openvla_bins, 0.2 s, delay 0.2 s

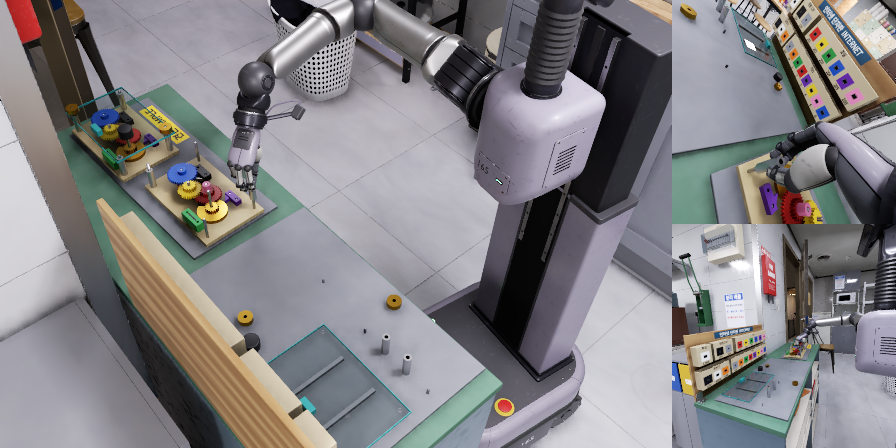R -167 -79 1384, 0 68 73, -31 69 -65, 5, tips 12 29 104, 20 47 105, 5 47 105, -8 36 47. Base. Camera 1054, 0 -68 -74

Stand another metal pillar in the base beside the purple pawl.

128 131 132 128 128 128 0 128 128 128 128 128 128 128 128 128 128 128 128 128 128 128
